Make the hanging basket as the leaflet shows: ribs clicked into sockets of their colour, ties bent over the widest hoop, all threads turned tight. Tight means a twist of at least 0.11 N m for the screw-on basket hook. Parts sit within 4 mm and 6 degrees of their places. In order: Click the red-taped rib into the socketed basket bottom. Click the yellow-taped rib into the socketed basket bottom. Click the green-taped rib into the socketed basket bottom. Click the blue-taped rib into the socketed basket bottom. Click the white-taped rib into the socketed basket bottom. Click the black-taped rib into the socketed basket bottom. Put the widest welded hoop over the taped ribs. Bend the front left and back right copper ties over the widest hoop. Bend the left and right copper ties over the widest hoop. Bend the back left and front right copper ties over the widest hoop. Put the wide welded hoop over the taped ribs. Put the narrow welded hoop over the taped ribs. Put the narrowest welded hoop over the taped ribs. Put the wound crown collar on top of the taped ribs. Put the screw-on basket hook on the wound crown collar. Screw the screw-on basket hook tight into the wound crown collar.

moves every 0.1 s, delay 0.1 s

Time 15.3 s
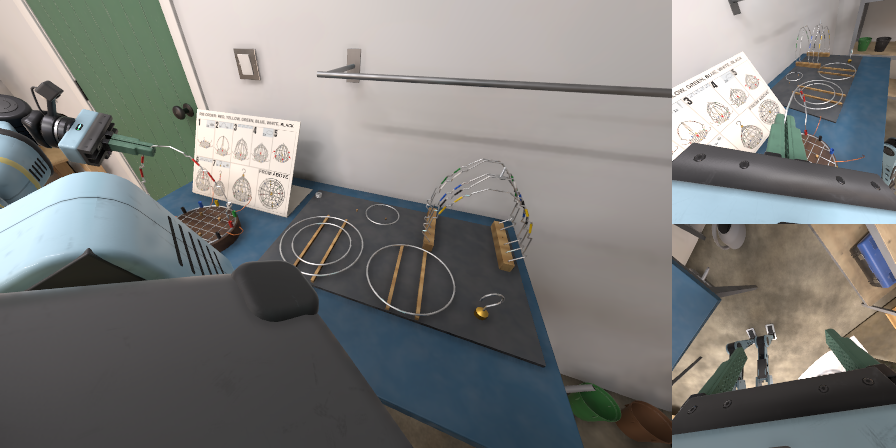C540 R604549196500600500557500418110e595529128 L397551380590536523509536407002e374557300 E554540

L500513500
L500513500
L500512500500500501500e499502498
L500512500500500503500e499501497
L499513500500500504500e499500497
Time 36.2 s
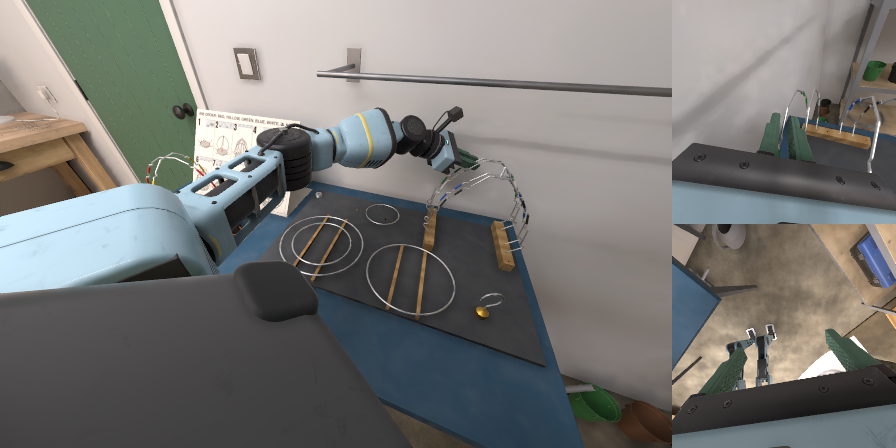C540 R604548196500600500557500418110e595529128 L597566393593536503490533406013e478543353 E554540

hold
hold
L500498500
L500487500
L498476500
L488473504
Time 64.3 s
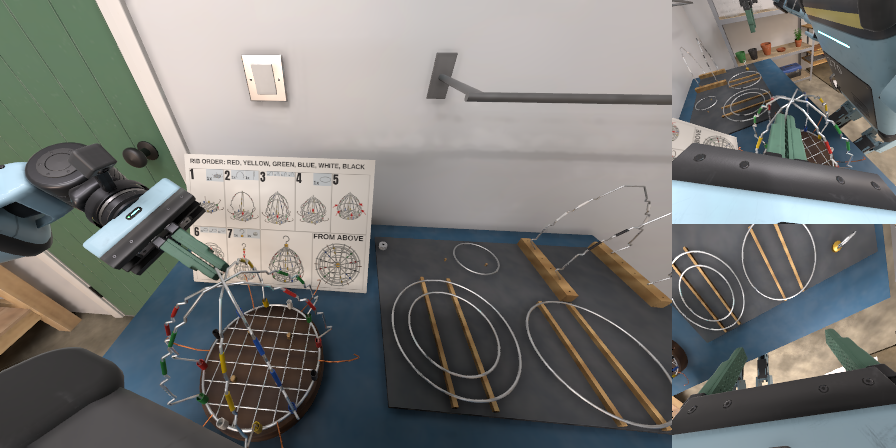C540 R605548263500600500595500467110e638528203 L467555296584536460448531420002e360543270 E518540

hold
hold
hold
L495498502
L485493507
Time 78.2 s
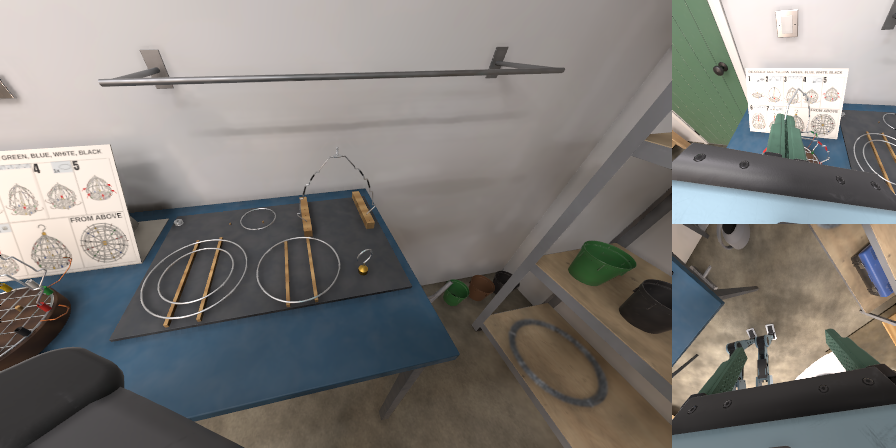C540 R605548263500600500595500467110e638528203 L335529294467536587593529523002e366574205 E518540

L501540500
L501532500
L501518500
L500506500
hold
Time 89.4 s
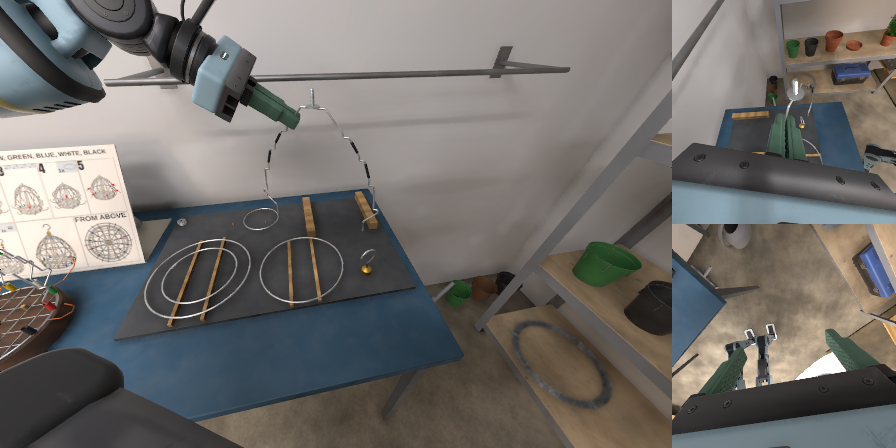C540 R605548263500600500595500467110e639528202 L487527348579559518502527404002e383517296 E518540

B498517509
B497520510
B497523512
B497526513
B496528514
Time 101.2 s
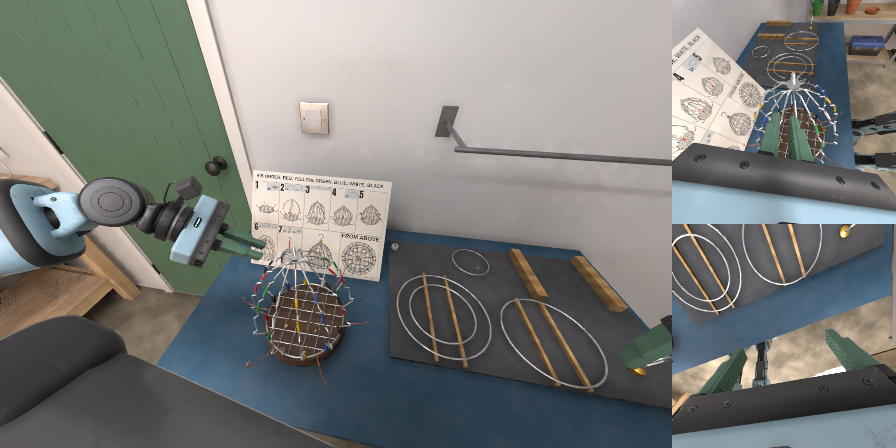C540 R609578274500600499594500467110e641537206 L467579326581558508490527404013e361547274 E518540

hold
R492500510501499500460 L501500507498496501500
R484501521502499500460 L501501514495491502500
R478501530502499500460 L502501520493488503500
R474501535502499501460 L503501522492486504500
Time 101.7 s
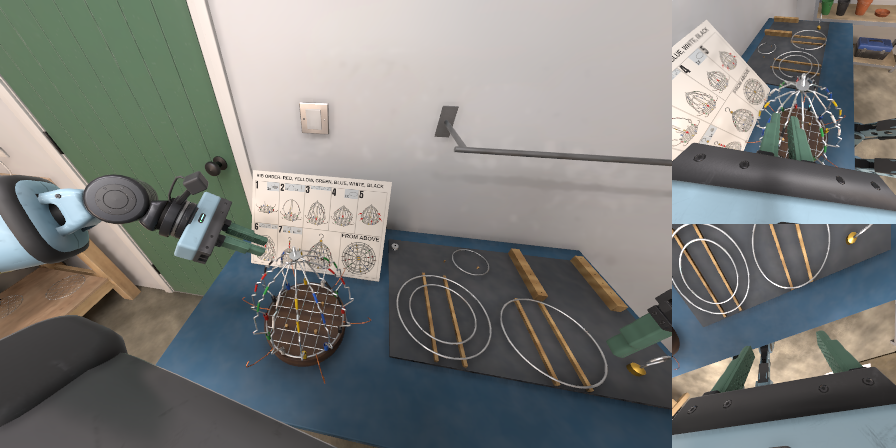C540 R605578280500600501595500468080e641536211 L467579330579560512498522403013e362546276 E518540

R472502537502498501460 L503501523492484504500
R471503537503498501460e488492540 L502501523492484504500
R471502537503498501470 L502501523492485504500
R472501537503499500500 L502501522492485504500
R473502536503499500500 L502501522492485504500e512484518
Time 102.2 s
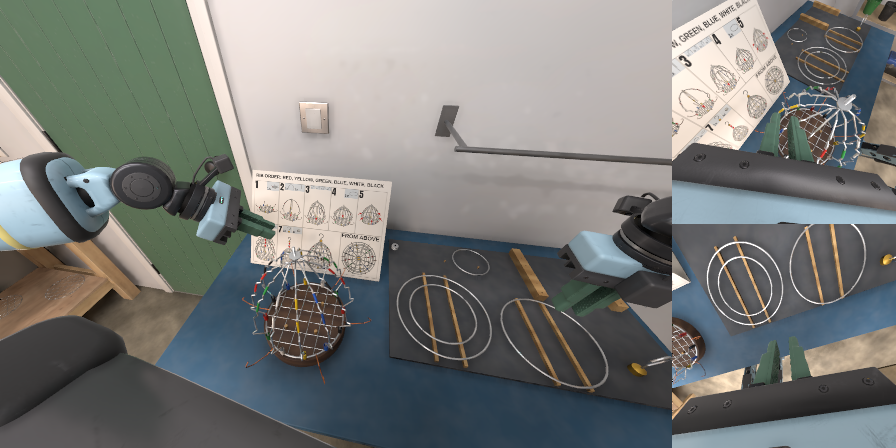C540 R589578300499600505596503471014e635532232 L469579342570568523524508403013e366540284 E518540

R474502534503498501500 L502501521492485504500e514484516
R479502528 L502500518494487503500e511486513
R485502520502499500500 L502502513495490502500
R491499510 L501499507
R497499503
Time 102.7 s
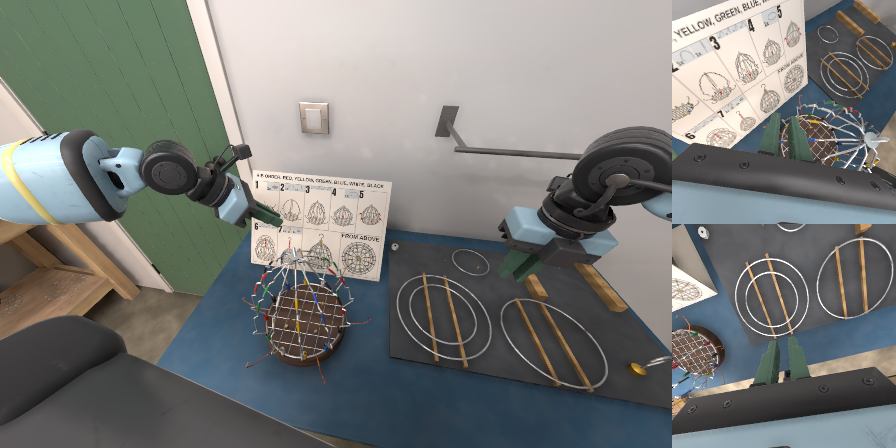C540 R578580315498600509596504473014e627532248 L470581351560575529544499410013e372534292 E518540

hold
hold
R500500500
hold
B501499499
B502495498
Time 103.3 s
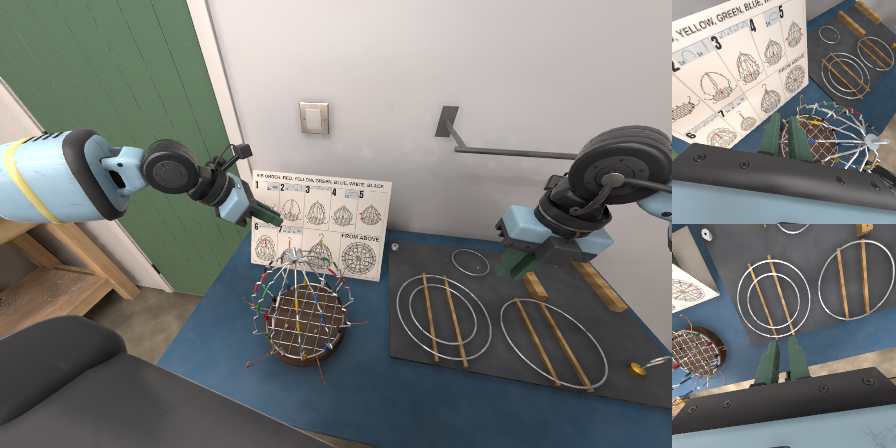C540 R578580315498600509596504473014e626532249 L470581351560575529545499410013e373533292 E518540

B504491495
L502500500 B506486493
B509481490
B511476488
B512472486
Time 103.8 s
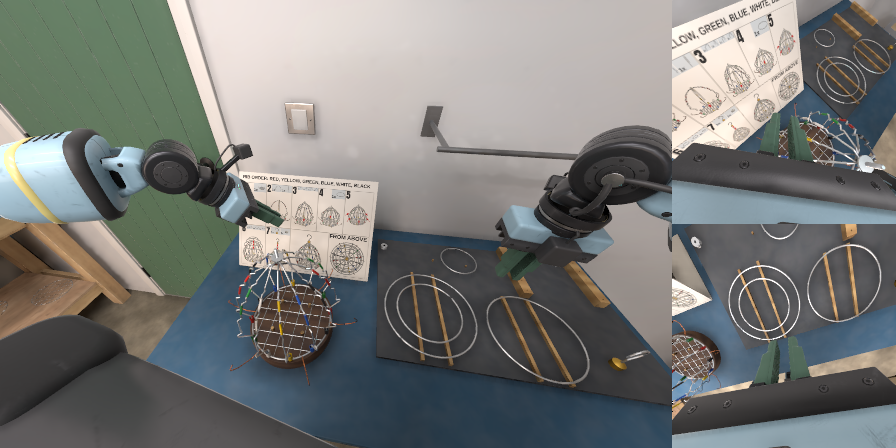C540 R578579315498600509596504473014e625532250 L470581351560575529544499410013e371533292 E518540

B513469484
B514467483
B515465482
B516463481
B517462480
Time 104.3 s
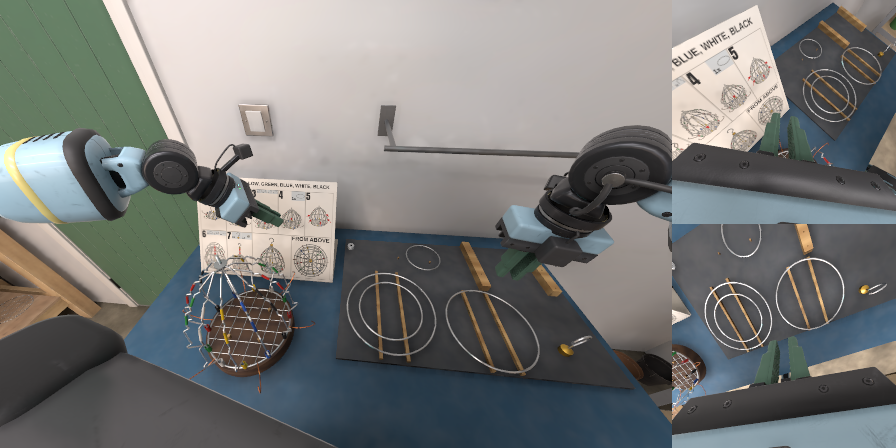C540 R578579315498600509596504473014e624532250 L470581351560575529544499410013e370533291 E518540

B517462480
B517462480
B516464481
B515465482
B514468483
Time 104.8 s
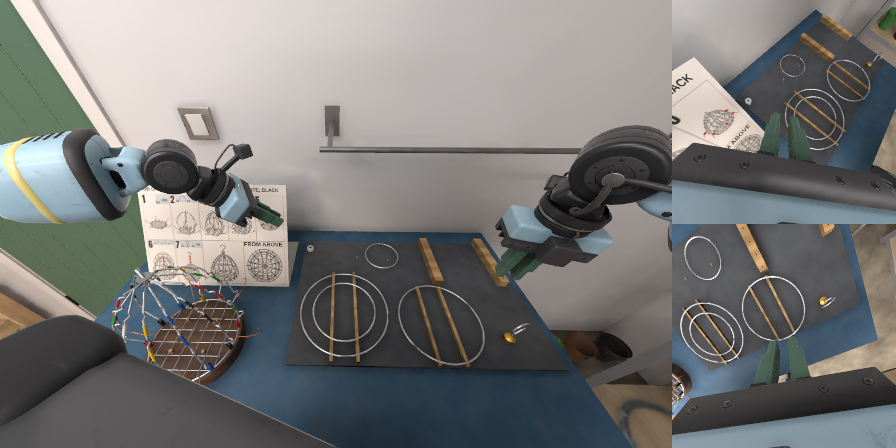C540 R578580315498600509596504473014e624532250 L470581351560575529545499410013e370533291 E518540

B513471485
B511474487
B510478489
B508482490
B506487493
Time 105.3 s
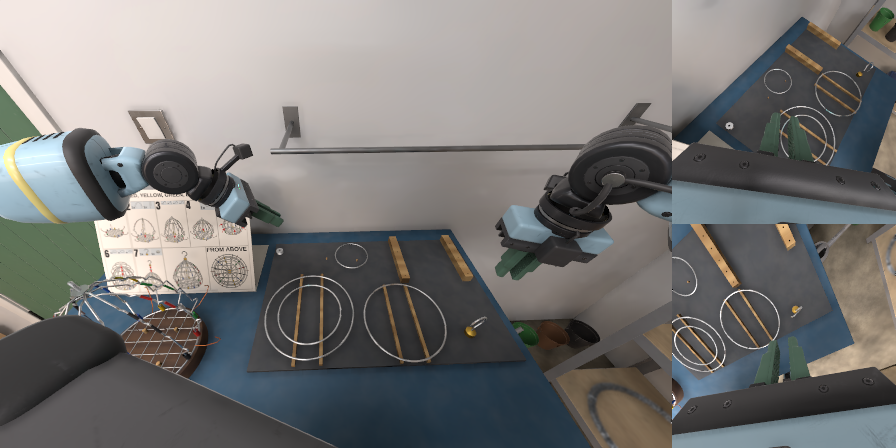C540 R578580315498600509596504473014e625532250 L470581351560575529545499410013e371533292 E518540

B504492496
hold
hold
hold
hold
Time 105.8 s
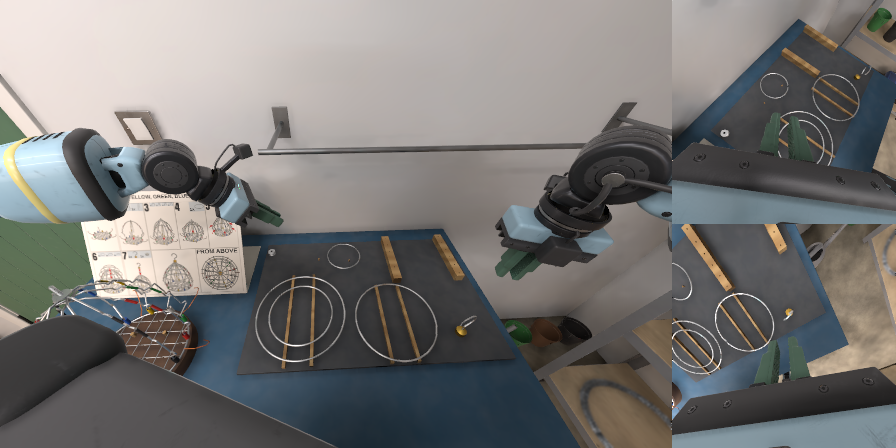C540 R578579315498600509596504473014e626532249 L470581351560575529545499410013e373533293 E518540

hold
R488509501 L497509497497495501500
R473518502501499500500 L492519493495490503500
R462527502502498501500 L488526491493487504500
R457530503503498501500 L487529489492485504500
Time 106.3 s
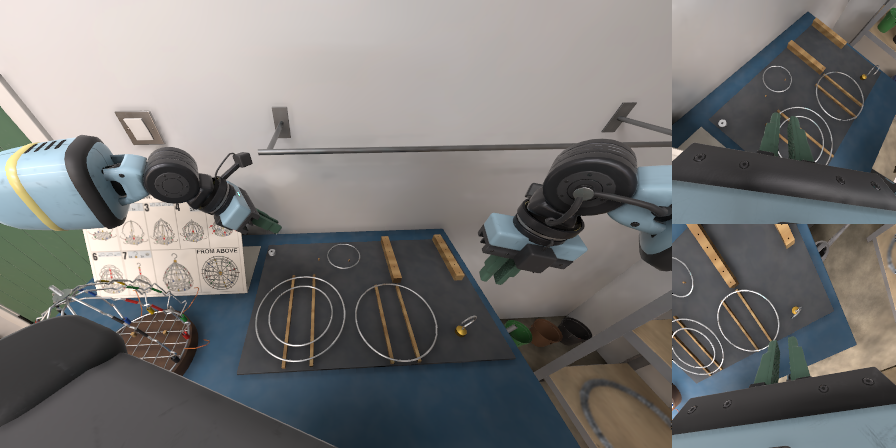C540 R571585316498599510597505474014e624533252 L468586349555578530553496415013e372534292 E518540

R454532503503498501500 L487532488491483504500
R454531503503498501500e478511525 L487532488491483504500
R454531503503498501500 L487531488491483504500
R454532503503499501500 L487531487491484504500
R454532504503499501500 L486531487491484505500
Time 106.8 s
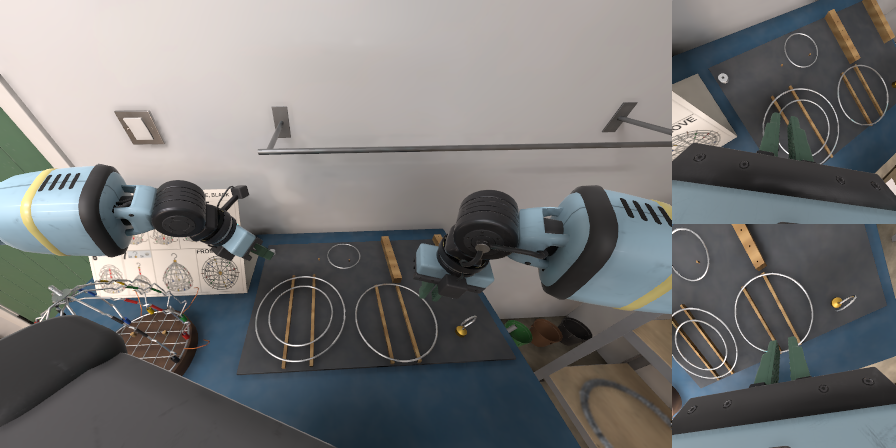C540 R547601317496599515597507478014e614540265 L460602343539587531576489436013e372536292 E518540

R455532504503498501500 L487531487491483505500
R455531503503498501500 L487531487491483505500
R455531503502498501500 L487531486490483504500e504508506
R455531503502498501500 L487531486491484504500e505508507
R456530503503498501500 L487530487491485504500e508503509
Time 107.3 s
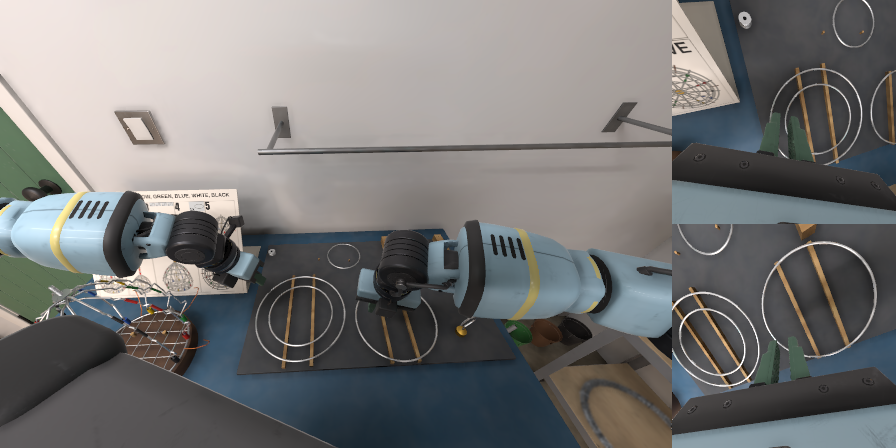C540 R522619320495598519598509481014e596550277 L453619335522594525593487465013e374538295 E518540

R464525502 L490524490493487503500e510498510
R474518502502499501500 L493518491495490502500e508496508
R486510501 L496510495497494502500e503500504
Le500502501
hold
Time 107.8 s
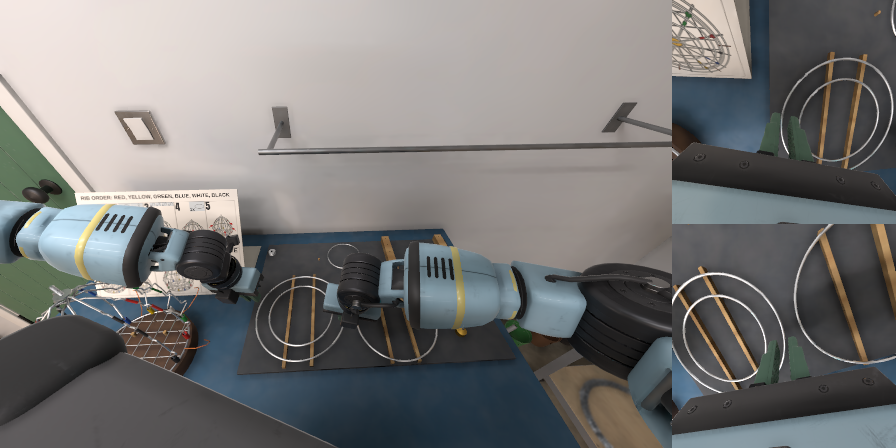C540 R508629321493597522598511483014e582558282 L449629331513597519598490484013e377539299 E518540

hold
hold
hold
hold
R500508504 L501509499
R500515507 L503519499e509501510
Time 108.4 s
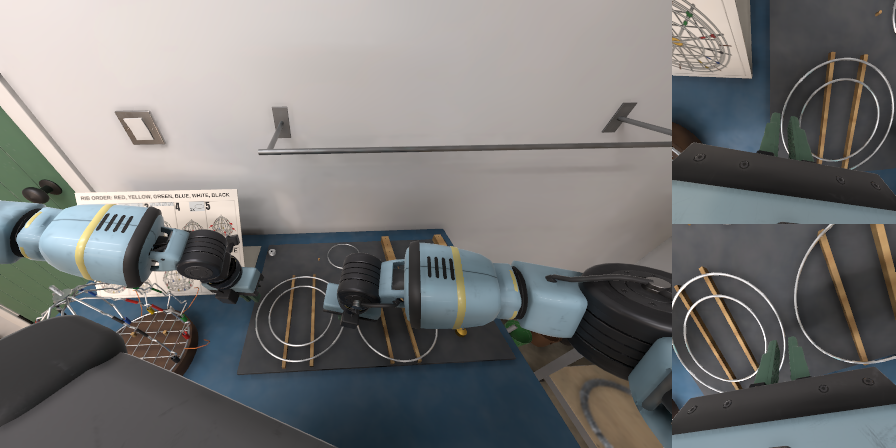C540 R508629321493597522598511483014e582558282 L449629331513597519598490484013e377539299 E518540

R499518507 L503523500e514498514
R499516507 L503520501e515495514
R499516505 L502518502e514495513
R499514503 L502516502e512499511
R499508502 L501509502
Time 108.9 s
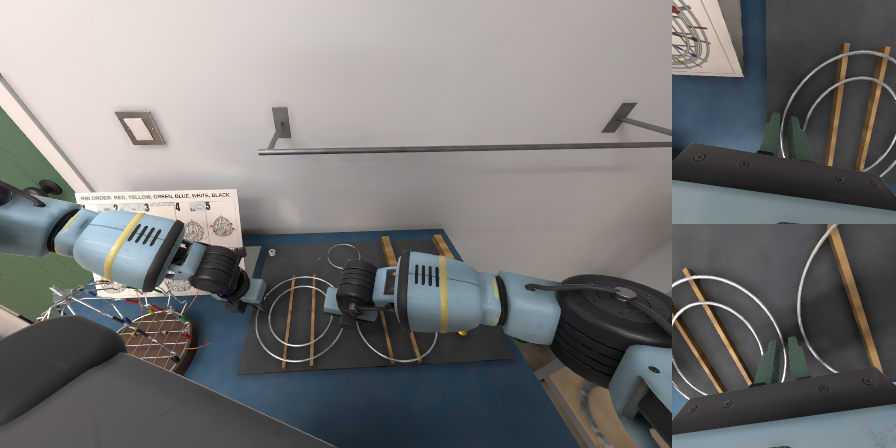C540 R508638325493597522598511483014e579563282 L450640331513597519598490484013e384538305 E518540

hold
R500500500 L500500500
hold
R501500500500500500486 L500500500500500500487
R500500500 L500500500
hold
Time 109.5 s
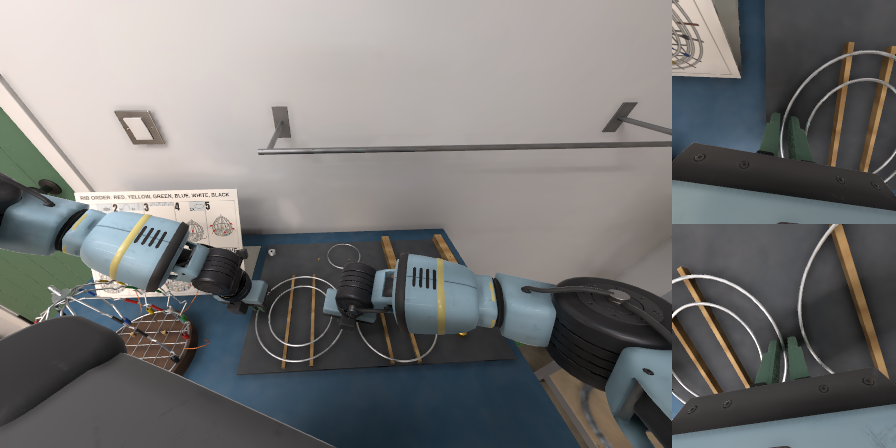C540 R507639325493597522598511484004e578564282 L451641332513597519598490484005e386538307 E518540

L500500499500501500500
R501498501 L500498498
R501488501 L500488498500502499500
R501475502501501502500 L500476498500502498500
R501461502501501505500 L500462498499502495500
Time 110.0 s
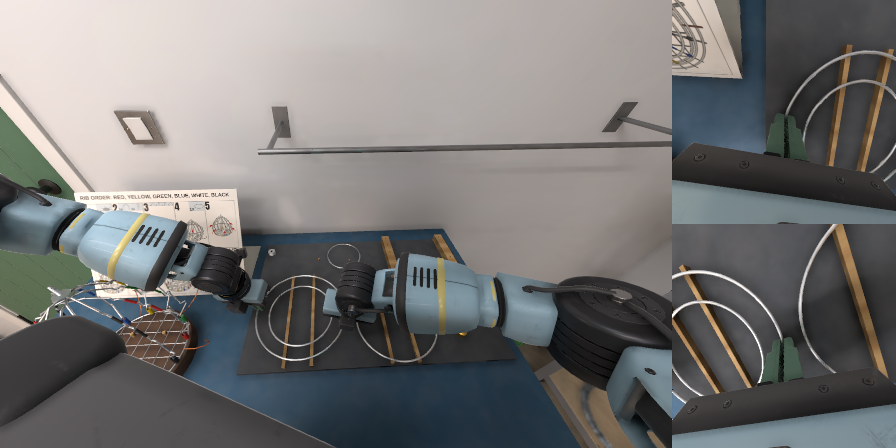C540 R507637324493597522598511484003e579563282 L451639332514597519598489485003e385537306 E518540

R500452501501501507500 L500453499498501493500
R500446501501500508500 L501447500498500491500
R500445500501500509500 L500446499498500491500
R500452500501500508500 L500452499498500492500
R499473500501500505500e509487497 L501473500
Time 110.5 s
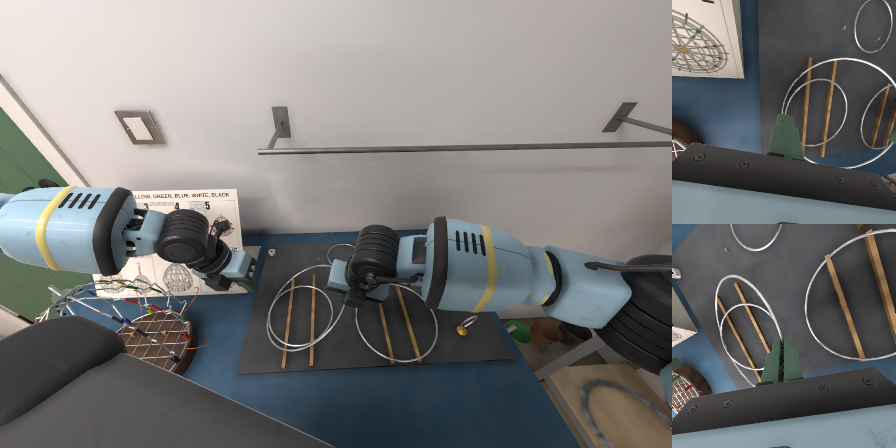C540 R507612325481595524596524484003e588552280 L451614331526595517596476484000e372533291 E518540

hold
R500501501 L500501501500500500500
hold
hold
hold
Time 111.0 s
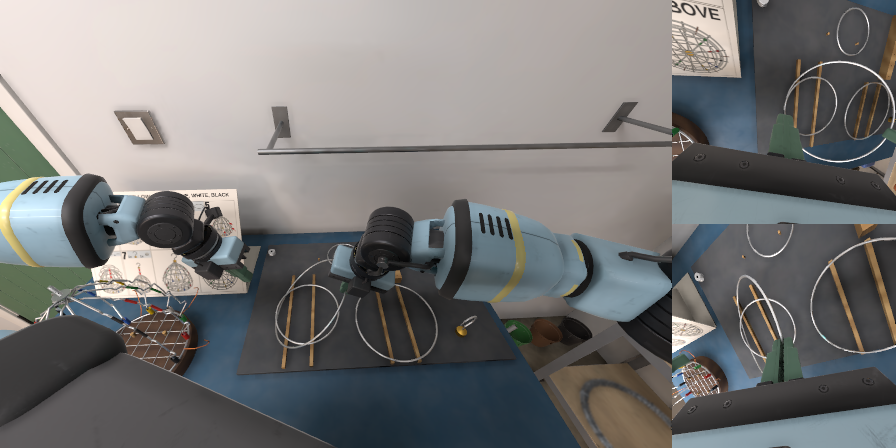C540 R507605325476594525595528484003e590549280 L451608331530594516595472484000e369534287 E518540

R500506500500500499500 L500504500500500501514
R501512500500500498500 L500509499500500502500
R501515500499500498500 L500511499500500502500
R500515500499500498500 L500510499501500502500
R500515499500500498500 L499510499501500503500
